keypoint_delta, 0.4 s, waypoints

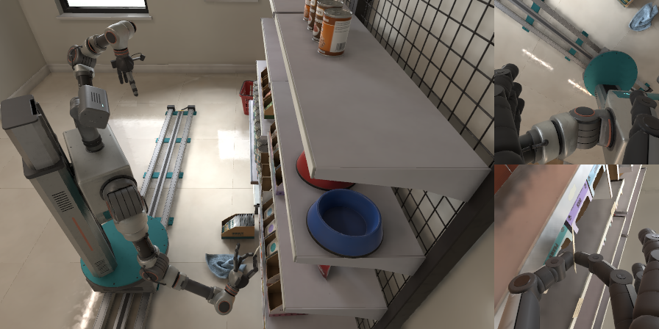R 31 1208 733, 54 -50 68, -84 -33 42, 0, tips 0 -11 144, 23 78 145, 0 3 145, -23 78 145. L -537 684 1302, 0 100 0, 53 0 -85, 126, tips 0 76 145, 23 -74 147, 0 -74 147, -23 -74 147. Base. Camera 1633, 0 67 74, 100 -1 0

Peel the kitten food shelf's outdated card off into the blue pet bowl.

R489392464520531500522531504t500509497i500500500m500486493r500500500 L500500500 B500500500
